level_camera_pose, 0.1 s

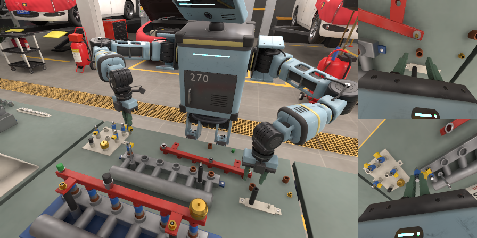R -228 462 700, -1 100 0, 77 0 -63, 11. L 286 575 478, -1 100 0, 94 1 -33, 46. Base. Camera 1486, 0 54 84, 100 0 0
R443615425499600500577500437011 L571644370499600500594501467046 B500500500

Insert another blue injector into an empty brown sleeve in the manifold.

R457615417500600500597500474000 L573649369499600500595501467046
